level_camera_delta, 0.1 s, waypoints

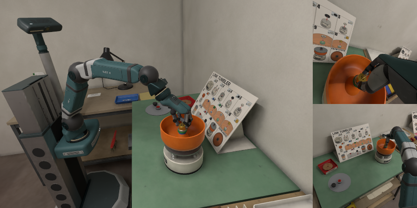R 73 385 579, 7 99 10, 83 0 -56, 12, tips 15 28 124, 16 67 125, 7 43 64. Camera 575, -4 44 90, 100 8 0

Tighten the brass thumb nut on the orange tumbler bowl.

R500500500500500500488t500504498i500496499m500501500
